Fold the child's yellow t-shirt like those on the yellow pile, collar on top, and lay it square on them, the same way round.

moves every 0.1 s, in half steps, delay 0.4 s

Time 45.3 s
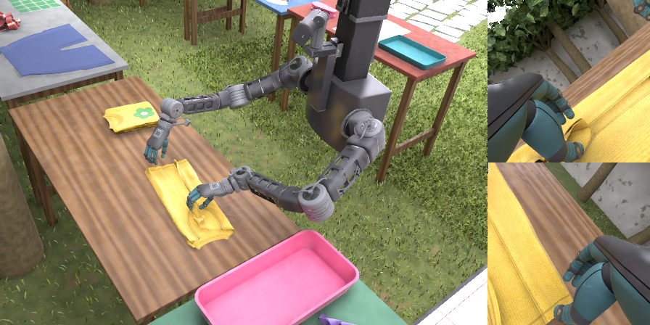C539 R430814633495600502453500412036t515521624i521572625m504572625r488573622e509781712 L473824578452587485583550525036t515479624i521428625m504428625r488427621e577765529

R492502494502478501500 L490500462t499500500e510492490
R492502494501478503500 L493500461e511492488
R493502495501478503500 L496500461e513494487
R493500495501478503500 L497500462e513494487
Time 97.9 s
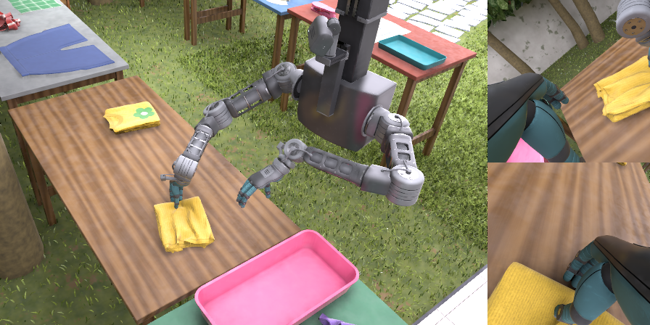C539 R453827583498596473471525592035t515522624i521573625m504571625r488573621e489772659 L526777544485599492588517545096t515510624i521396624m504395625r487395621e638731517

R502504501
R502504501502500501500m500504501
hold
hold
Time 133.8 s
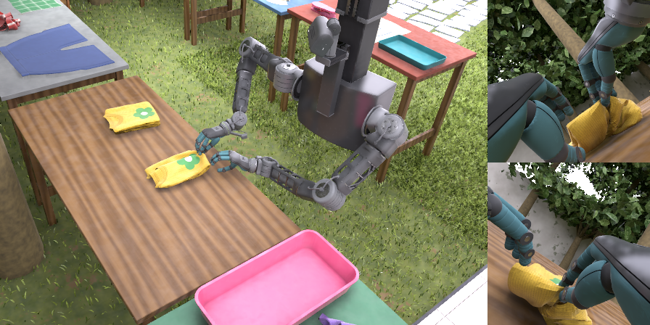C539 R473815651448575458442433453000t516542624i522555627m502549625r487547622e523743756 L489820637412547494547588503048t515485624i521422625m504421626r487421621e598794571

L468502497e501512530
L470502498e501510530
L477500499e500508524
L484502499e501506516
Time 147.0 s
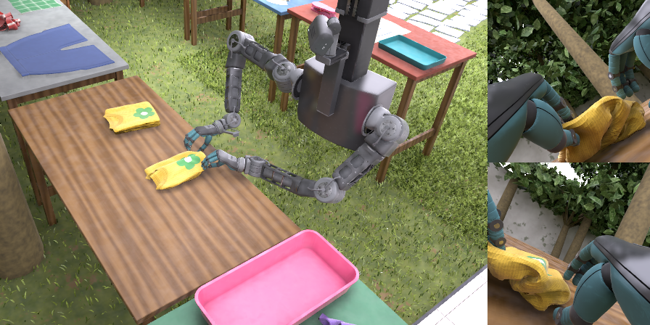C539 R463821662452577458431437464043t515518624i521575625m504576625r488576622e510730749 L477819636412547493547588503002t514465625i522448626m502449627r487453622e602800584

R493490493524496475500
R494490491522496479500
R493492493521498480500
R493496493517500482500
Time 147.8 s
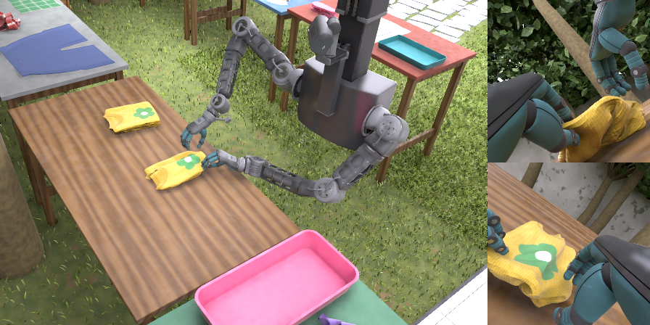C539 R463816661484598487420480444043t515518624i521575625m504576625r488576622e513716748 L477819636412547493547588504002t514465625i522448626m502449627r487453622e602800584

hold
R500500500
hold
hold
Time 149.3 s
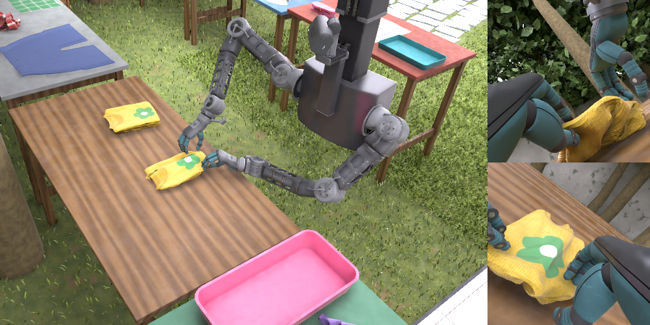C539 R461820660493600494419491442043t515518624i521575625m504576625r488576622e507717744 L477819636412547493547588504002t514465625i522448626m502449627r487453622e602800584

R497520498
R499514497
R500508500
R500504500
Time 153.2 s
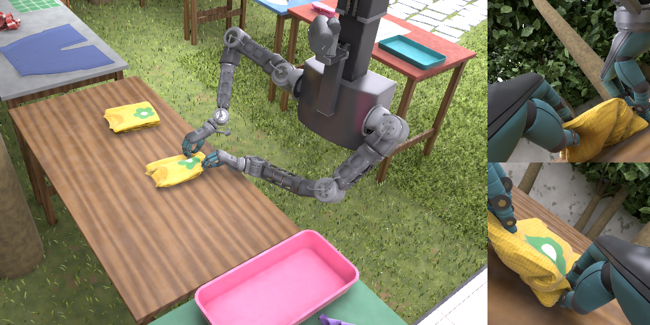C539 R459827658469593478425462446001t515537625i521553626m503552626r487547621e505727744 L477819636412547494547588504002t514465625i522448626m502449627r487453622e602800584

R496476502497500505500 L499480497501498491500
R493466503495502504500 L501472496501498488500
R493460503494500505500 L501470496502498487500
R494460501495500507500 L499468494502498487500
R493460503495500507500 L496468495502498487500e487492484
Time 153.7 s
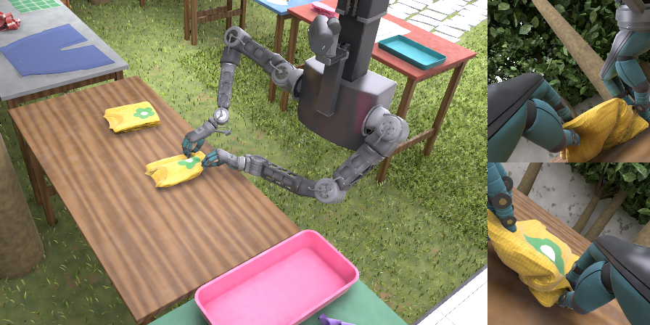C539 R459826658468592478425461447001t515537625i521553626m503552627r487547621e505726744 L477818636413549494549587504002t514465625i522448626m502449627r487453622e602801583

R492460502497500505500 L496466495500498486500e477480474
R490460500497500505500 L495468494500498486500e475478476
R488460499497500505500 L495468494502498487500e473472479
R488462499497500505500 L495470494502496487500e471468478
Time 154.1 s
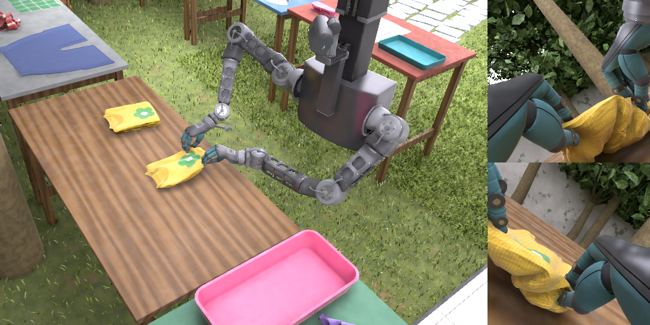C539 R458819659465590475426456448001t515537625i521553626m503552627r487547621e509722747 L478812635418557493557582505002t514465625i521448626m502449627r487453622e603801582

R488464499 L495470494501496488500e474470485
R489470498498500503500 L493476493501496488500
R493478500 L495482494501498491500e486484493
R497488501 L497488498e488484489
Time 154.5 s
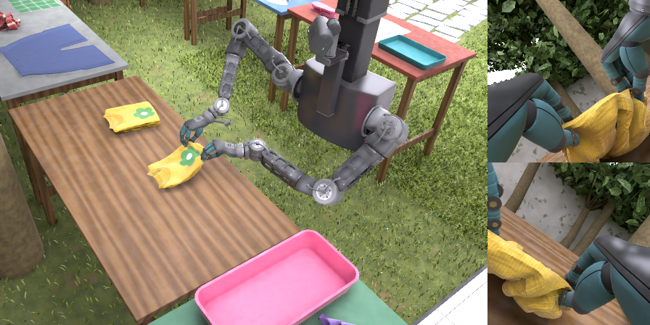C539 R456810659461588473428453449001t515537625i521554626m503552627r487547621e513719749 L477806633424565492564576507002t514465625i521448626m502449627r487453622e598797578

R498494499
R498498499
hold
hold
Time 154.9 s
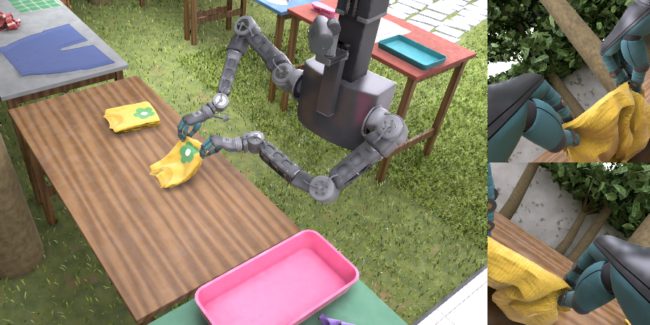C539 R454804659459587471429450450001t515537625i521554627m503552627r487547621e516716750 L476801632429570491570571509002t514465625i521448626m502449627r487453622e594792575

hold
hold
hold
hold
hold
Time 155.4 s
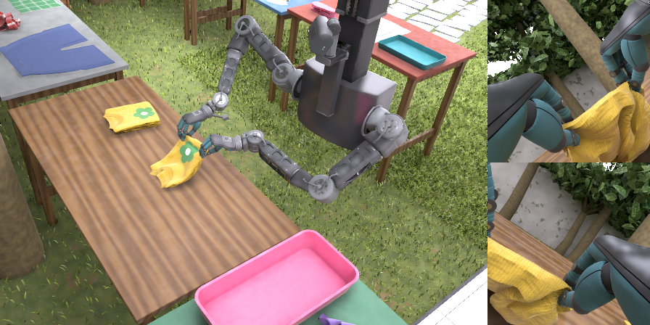C539 R453803658459587471429450450001t515537625i521554627m503552627r487547621e516716750 L475800632430570491570571509002t514465625i521448626m502449627r487453622e593791575

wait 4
R500496500 L501496498499500497500
R498490499 L499490497
R497478498 L497478498501500496500e485478487
R496468499 L495468497500500493500e476462479
R494458498501500498500 L495456494501500491500t507454474e473458479
R492450494 L493450493502500489500e472454481
R492446494501500498500 L491444492501500488500e467442477
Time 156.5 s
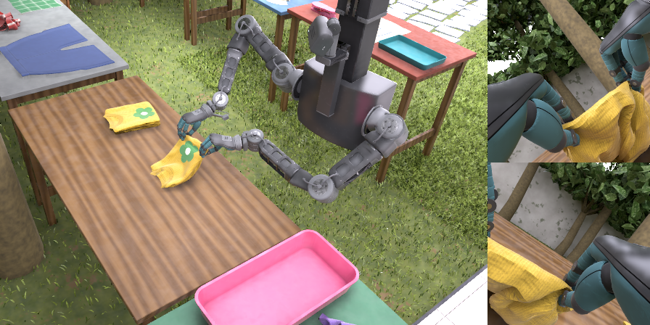C539 R453802658459587471429450450001t515537625i521554627m503552627r487547621e516715750 L475799632431571491571570509002t514465625i521448626m502449627r487453622e593790574

R489444495501500498500 L490442490501500488500e465432476
R487444494502500497500 L490442490502500487500e469430478
R488444492 L490444490502498487500e471428482
R490444490501500498500 L488444489501498488500e474428485
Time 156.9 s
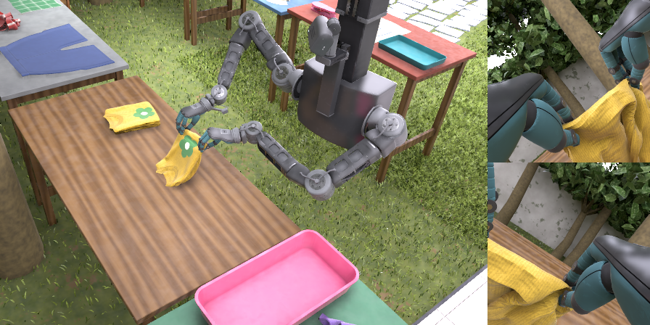C539 R452793658460587472429451450001t515537625i521554627m503552627r487547621e520710750 L474790631435576492575565510002t514465625i521448626m502449627r487453622e587782570

R488444492501500498500 L488444489501500488500e479428485
R487444491501500498500 L487444487501500488500e482428488
R485446490501500498500 L486444485501500491500e484424489
R485446490501500498500 L484446484501500491500e486424493
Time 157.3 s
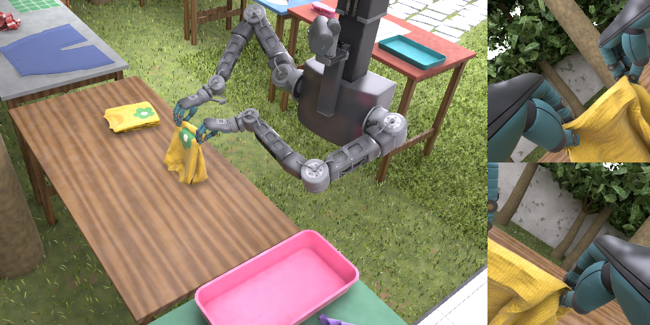C539 R450782656462588473428453449001t515537625i521554627m503552627r487547621e523702748 L472779629442581493580558510002t514465625i521448626m502449627r487453622e581768566

R485448490501500498500 L483448486501500491500e488424496
R487456491501500498500 L485454487501500491500e490430500
R488466492 L488464489500500493500e494440501
R492476494 L493474493501500496500e498454499
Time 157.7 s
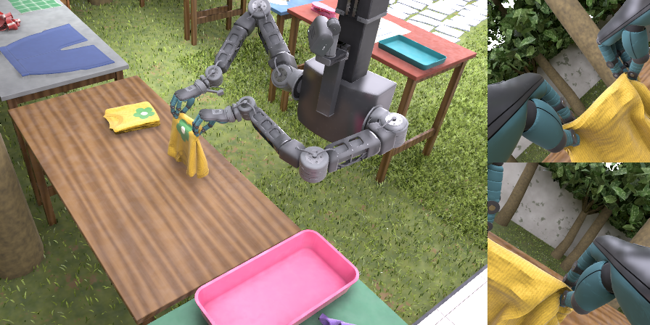C539 R447771654463589474427455449001t515537625i521554626m503552627r487547621e526693744 L470768627448585493584553510002t514465625i521448626m502449627r487453622e577753564

R494484498 L496486495e498470499
L498496496501500498500e500484500
Le500494500
hold
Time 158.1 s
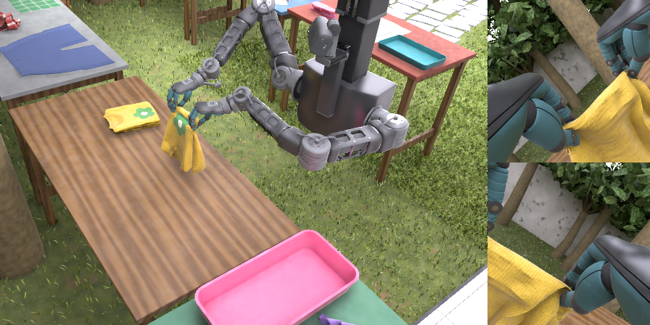C539 R445763652464590475427456448001t515537625i521554626m503552627r487547621e529685739 L467760625452588494587548511002t514465625i521448626m502449627r487453622e575739563

hold
hold
hold
R500500500
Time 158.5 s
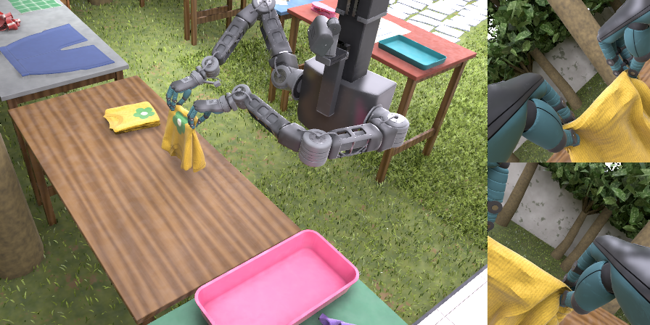C539 R445761652464590474427456448001t515537625i521554626m503552627r487547621e529683738 L466758624453588494588547511002t514465625i521448626m502449627r487453622e575735563

hold
hold
hold
hold
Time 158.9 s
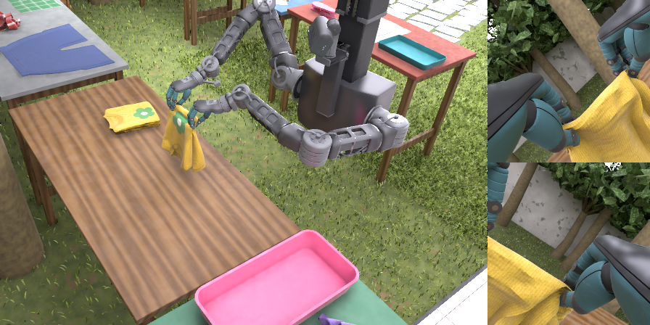C539 R445761652464590474427456448001t515537625i521554626m503552627r487547621e530683738 L466758624453588494588547511002t514465625i521448626m502449627r487453622e575735563

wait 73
R497500498 L499500494
R493500493 L497500491e503480495
R488500482501500498500 L491500482e505470493
R484498474 L485498473499500502500e506478492
R478498468 L481502465
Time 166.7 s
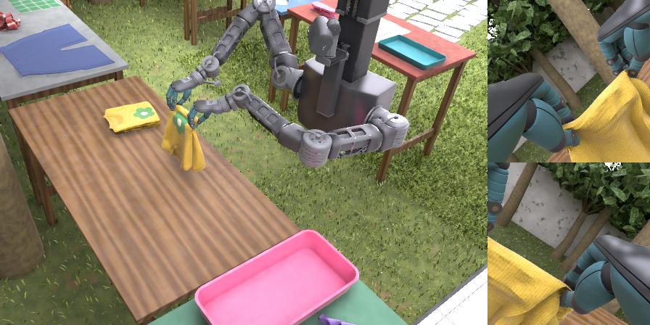C539 R445761652464590474427456448001t515537625i521554626m503552627r487547621e530683738 L466758624453588495588547511001t514465625i521448626m502449627r487453622e575735563

R476500461 L477504460499500502500
R472500459 L476504457501500503500
R473502457 L475506456499502504500
R473502457501500498500 L475508456
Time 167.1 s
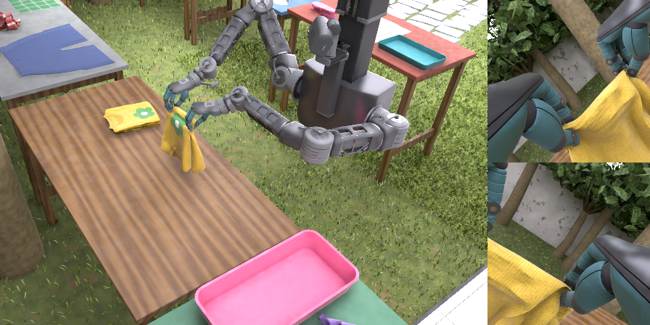C539 R442761648465590475426457448001t515537625i521553626m503552627r487547621e526682735 L464758620453588494587548511001t514465625i521448626m502449627r487453622e575731562

R474502460 L476510457
R474500460 L476512457501500503500e502506494
R476502461 L478512458499500504500e502502494
R476504461499500502500 L476514457
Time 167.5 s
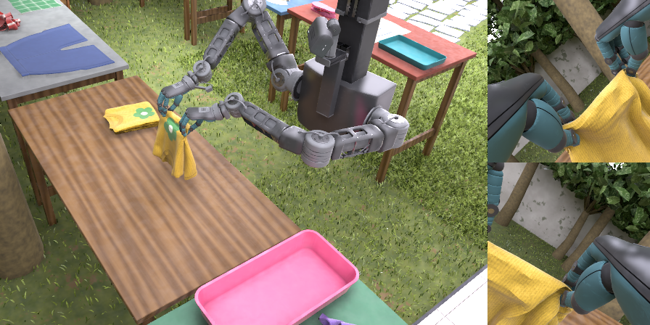C539 R437761640465590475426457448001t515537625i521553626m503552627r487547621e519682729 L459759612451587495586549510002t514465625i521448626m502449627r487453622e576733560

R474510460498500503500e464514471 L476516457499500504500
R472516459498500503500e459524474 L473520457499500504500
R472526459498500503500e453536480 L473526457498500506500
R477532467497500505500e455542488 L477530462498500506500e500532500
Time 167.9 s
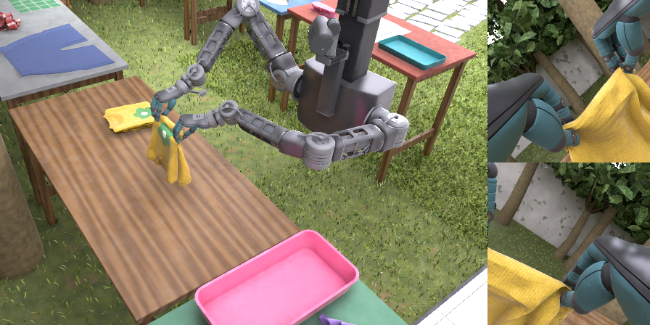C539 R432762632466591476426458448001t515537625i521553626m503552627r487547621e511681721 L454762604449586494585551510002t514465625i521448626m502449627r487453622e577734559

R485534475497500505500 L485532468498500506500e505532496
R500536486495500507500 L499534480498500506500e510532490
R512538496495500507500 L512536494500500507500
R524538507494500508500 L524540504500500507500
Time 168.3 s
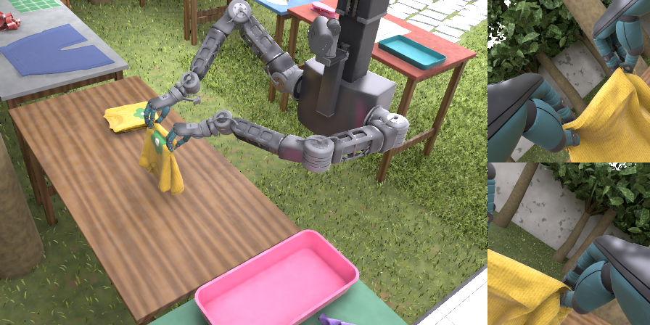C539 R426766624464590475427456449001t515537625i521553626m503552627r487547621e503686716 L449766596446584494584554509002t514465625i521448626m502449627r487453622e577737559

R532540517494500508500 L533542513499500509500
R535534519494500505500 L537536516499500509500
R535530519494500505500 L537532516499500509500
R535526519495500507500 L536526518500500507500
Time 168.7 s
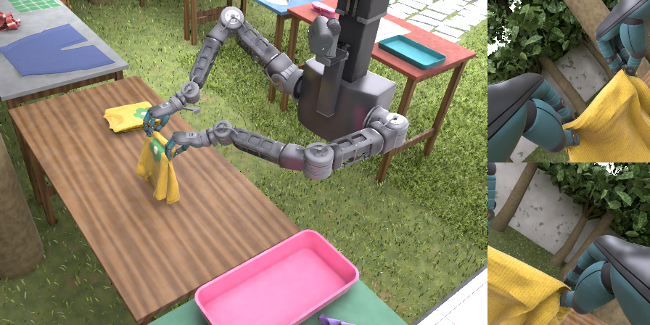C539 R426773621460587472429451450001t515537625i521554627m503552627r487547621e497695717 L449773593443582494581558509002t514465625i521448626m502449627r487453622e578744558

R537524521495500507500e507518525 L538524519498500506500
R539520522495500507500 L540520520498500506500
R539518522497500505500 L540520520498500506500e519524486
R535514519497500505500 L535516519498500506500e518520488
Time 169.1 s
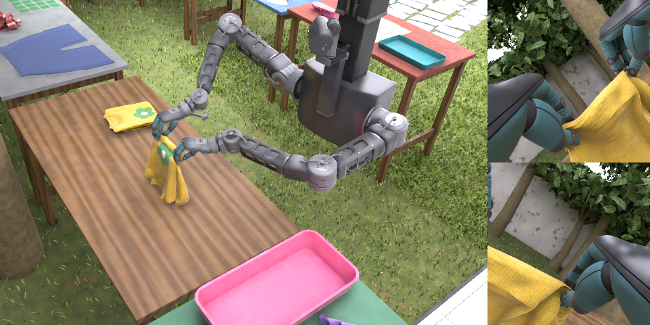C539 R434780625456584469431446452001t515537625i521554627m503552627r487547621e496705725 L456780596437578493577563509002t514465625i521448626m502449627r487453622e583753553

R529510518i497471485 L529510518499500504500e514514490
R520506514498500503500 L521506512501500503500
R510502510 L513504506
R507500505 L506500502
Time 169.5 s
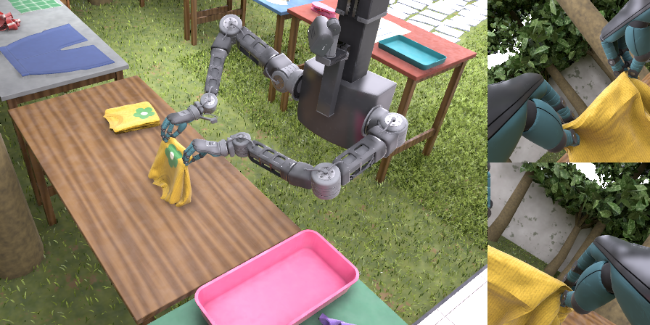C539 R442784628452581466433442454001t515537625i521554627m503552627r487547621e497708730 L464784600434575493574566508002t514465625i521448626m502449627r487453622e587760550

hold
hold
L500500500
hold
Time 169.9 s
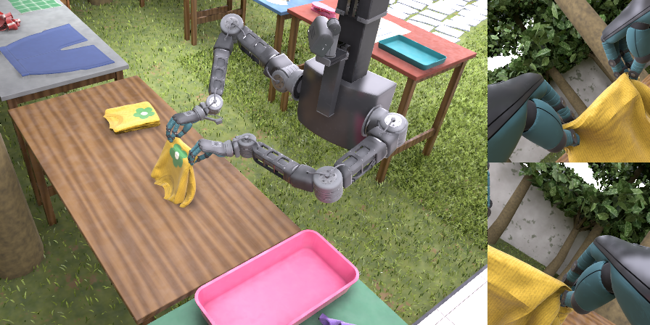C539 R445785631451580465435440454001t515537625i522554627m503553627r487547621e499708731 L468785602432573493573568508002t514465625i521448626m502449627r487453622e589762549

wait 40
R501500498 L504500498
R506502495 L509500494499500502500
R518504488 L519502486
R526506484 L527506482501500503500
R535510481 L538510477501500503500
R541512480 L542512478499500504500
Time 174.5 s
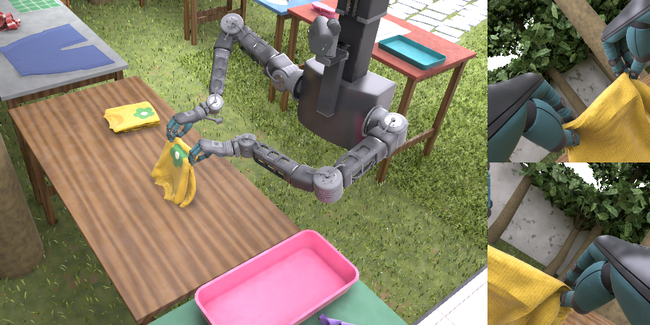C539 R446785631451580465435440454001t515537625i522554627m503553627r487547621e499707731 L468785602433573493573568508002t514465625i521448626m502449627r487453622e589762549

R544516482e485536497 L544514482499500504500e538512473
R543520486499500502500 L545520487499500504500e536514476
R543526493497500505500 L545524492499500504500e538522480
R546532497495498507500 L546530497500500507500e539530486
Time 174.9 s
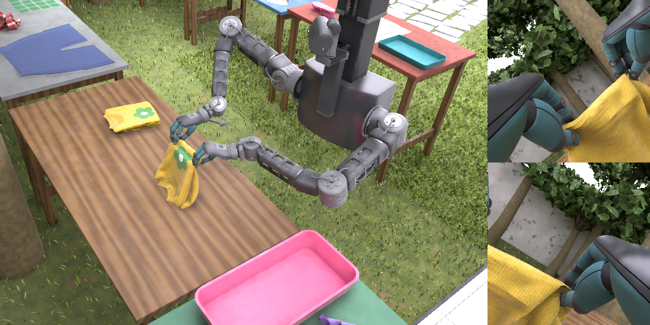C539 R449785628451580465435440454001t515537625i522554627m503553627r487547621e497711731 L472786600431572492572569508002t514465625i521448626m502449627r487453622e594764545

R545536502495498507500 L548534501500500507500
R545540505497500505500 L545540505500500507500
R542540507497500505500 L542542507500500507500
R539542510495500507500 L538542509498500506500
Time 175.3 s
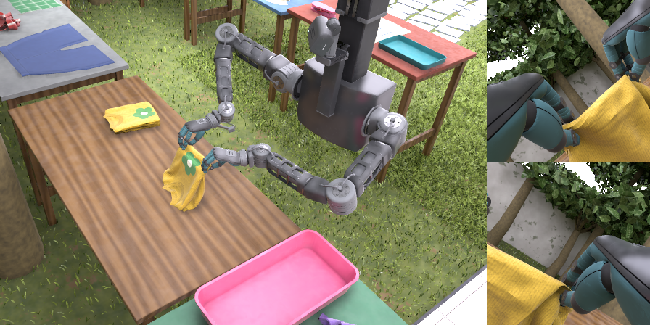C539 R458789625450579465435439455001t515537625i522554627m503553627r487547621e494720731 L481789596429570492570571508002t514465625i521448626m502449627r487453622e601768540

R533544513495500507500 L535542512499500509500e528532505
R530546513495500507500 L533544513499500509500e524530507
R527546514494500508500 L530546513499500509500
R529548515493500507500 L526548511499500509500
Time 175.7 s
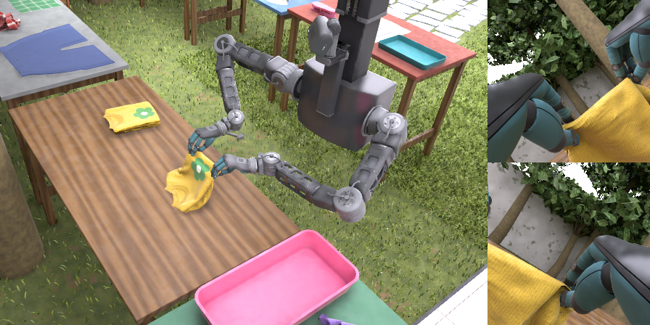C539 R468797625447576462438435456001t515537625i522554627m503553627r487547621e494733733 L491797597425566492565575507002t514465625i521448626m502449627r487453622e609775539

R526550515493500507500 L525550513499500509500
R524550514495500507500 L524550511499500509500
R520548514495500507500 L520548514499500509500e513524516
R515546513497500505500 L518546512500500507500e507520515
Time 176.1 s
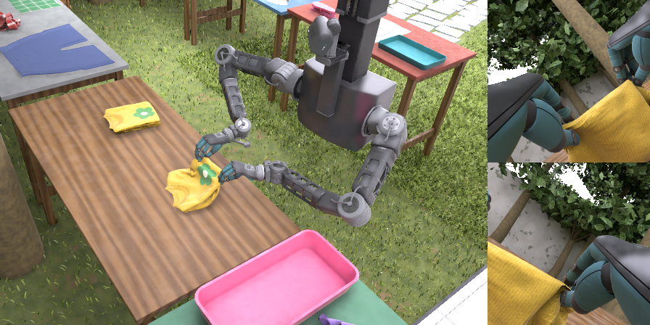C539 R475806627443571460442430459001t515537625i522554627m503553627r487547621e496746735 L497806599421561491561579507001t514465625i521448626m502449627r487453622e614782540

R512542511497500505500 L514538512501500506500
R509534508m502483490 L510532507499500504500
R507522505 L507522505
R503514502499500502500 L504514501
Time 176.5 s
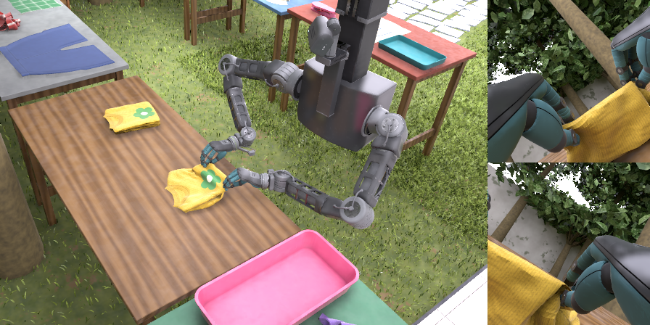C539 R480816630439567457445426462001t515537625i522554627m503553627r487547621e501757737 L502816601418556491556583506001t514465625i521448626m502449627r487453622e619789544

L502506501
hold
R499500502
hold
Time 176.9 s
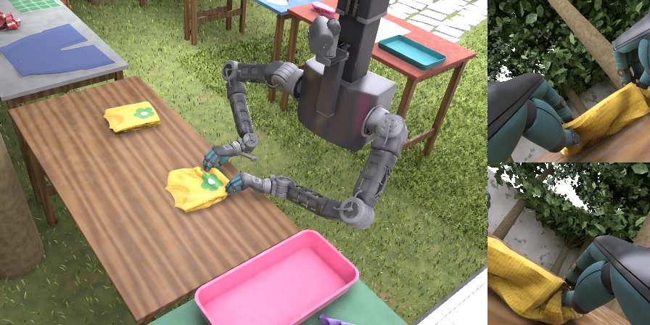C539 R482823632438565456447424463001t515538625i522554627m504553627r487547621e504764738 L504823603416553491553585506001t514465625i521448626m502449627r487453622e620792546

hold
hold
hold
hold
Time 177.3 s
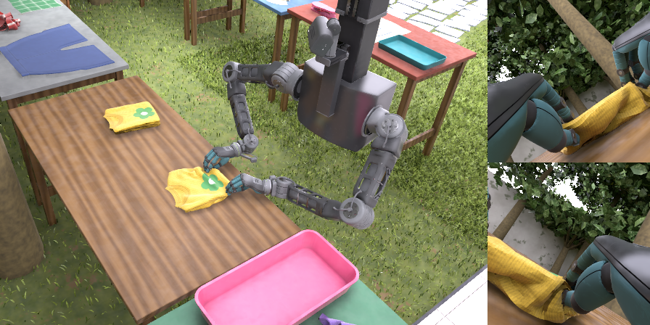C539 R482824632437564456447423463001t515538625i522554627m505553627r487547621e505765738 L505824604416553491553585506001t514465625i521448626m502449627r487453622e620792547

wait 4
R500500500 L501500498
R499500497500498500500 L502500497 B500500499
R500500493 L503500492500498500500 B500500496
R501500488500498500500 L504500491 B500500494
R503500485500496500500 L506500487500496500500 B500500491
R504500481 L509500484500496500500 B500500489
R503500478500494500500 L510500482500494500500 B500500487
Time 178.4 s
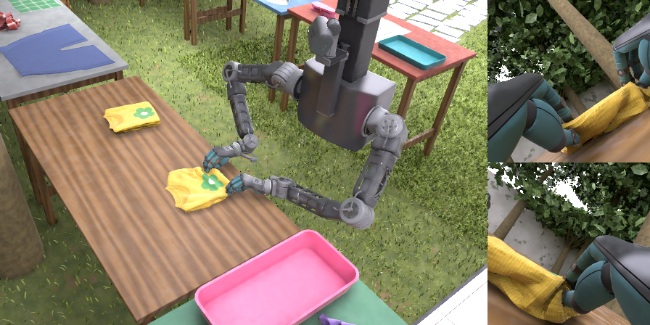C539 R482824632437564456448423463001t515538625i522554627m505553627r487547621e505765738 L505824603416553491553585506001t514465625i521448626m502449627r487453622e620792546

R504500473500494500500 L510500478500494500500 B500500485
R503500471500492500500 L513500475500492500500e511496491 B500500483
R504500466500492500500 L512500472500492500500 B500500481
R505500465500492500500 L513500470499492502500 B500500479
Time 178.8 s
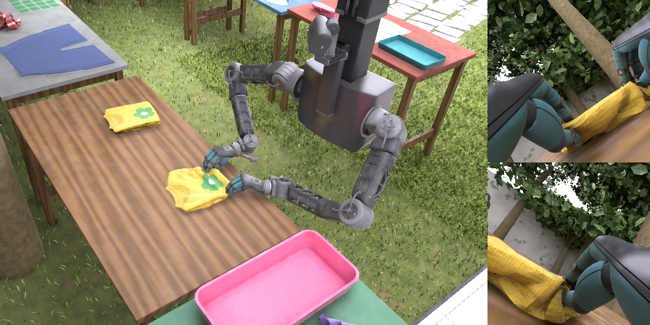C539 R482824632437564456447423463001t515538625i522554627m505553627r487547621e508767740 L505824603416553491553585506001t514465625i521448626m502449627r487453622e619792545

R506500463500492500500 L514500469500492500500 B500500478
R506500460500490500500 L517500468500490500500 B500500477
R506500460500490500500 L515498467500490500500 B500500476
R506500460500490500500 L517500465500490500500 B500500475
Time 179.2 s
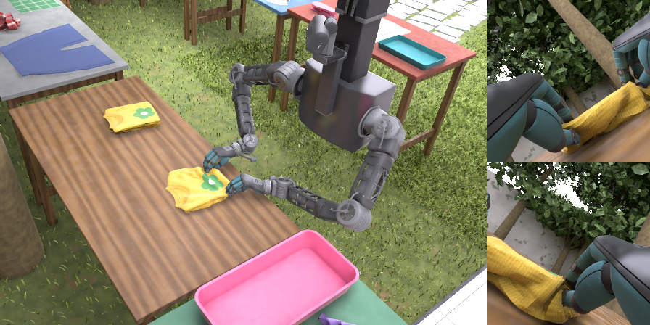C539 R482824632438564456448423463001t515538625i522554627m505553627r487547621e513770743 L504824603416553491553585506001t514465625i521448626m502449627r487453622e616792543

R507500458500490500500 L517500465500490500500e516494487 B500500475
R506500456500490500500 L518502466500490500500 B500500475
R505500457500490500500 L517500465500490500500 B500500475
R504500459500490500500 L517500465500490500500 B500500476
